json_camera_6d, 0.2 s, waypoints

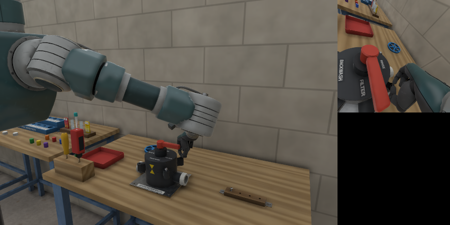R 57 196 1026, -9 97 21, -26 -23 94, 0, tips 17 35 106, 19 55 108, 7 44 68, -10 41 60, -21 40 54. Base. Camera 538, -1 -97 -24
{"arm": {"position": [0.057, 0.196, 1.026], "rotation": [-0.962, -0.035, -0.272, -0.257, -0.228, 0.939], "gripper": 0.000, "thumb": [0.017, 0.035, 0.106], "index": [0.019, 0.055, 0.108], "middle": [0.007, 0.044, 0.068], "ring": [-0.010, 0.041, 0.060], "little": [-0.021, 0.040, 0.054]}, "base": [0.000, 0.000, 0.000]}

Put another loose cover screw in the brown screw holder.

{"arm": {"position": [0.057, 0.186, 1.024], "rotation": [-0.962, -0.034, -0.271, -0.257, -0.228, 0.939], "gripper": 0.000, "thumb": [0.018, 0.036, 0.105], "index": [0.019, 0.052, 0.106], "middle": [0.007, 0.045, 0.066], "ring": [-0.010, 0.040, 0.061], "little": [-0.021, 0.040, 0.055]}, "base": [0.001, 0.001, 0.000]}
